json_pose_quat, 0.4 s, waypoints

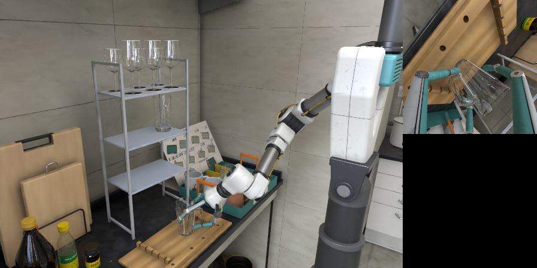R 525 80 70, 63 20 -75, 72 22 66, 69, tips 0 -34 198, 38 21 199, -40 22 199. Base. Camera -143 823 746, 60 -74 -31, -77 -63 1
{"arm": {"position": [0.525, 0.080, 0.070], "rotation": [0.205, 0.557, 0.753, 0.284], "gripper": 0.069, "thumb": [0.000, -0.034, 0.198], "index": [0.038, 0.021, 0.199], "middle": [-0.040, 0.022, 0.199]}, "base": [0.000, 0.000, 0.000]}

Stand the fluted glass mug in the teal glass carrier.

{"arm": {"position": [0.524, 0.079, 0.070], "gripper": 0.091, "thumb": [0.000, -0.050, 0.199], "index": [0.045, 0.026, 0.199], "middle": [-0.047, 0.027, 0.199]}}
